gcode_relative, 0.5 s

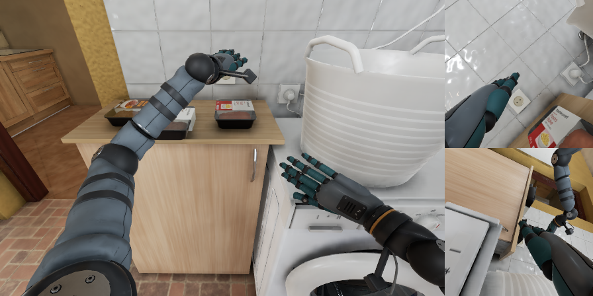R 540 147 -26, 82 53 -23, -49 85 21, 28, tips 55 104 74, 26 141 100, 4 154 102, -18 145 97, -40 123 85. L 568 502 134, 53 37 -76, -69 -33 -65, 28, tips 56 -104 74, 26 -141 101, 4 -153 102, -17 -145 97, -39 -121 88. Camera 117 66 301, 58 60 -55, 72 -70 0

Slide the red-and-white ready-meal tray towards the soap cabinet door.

T1 G91 G1 X0.0 Y0.1 Z0.0 A0.0 B0.0 C0.0 S28.6
T1 M100 (index) -0.1 1.2 -1.1
T2 G91 G1 X-13.7 Y-34.2 Z-60.9 A-15.3 B17.4 C1.9 S28.0
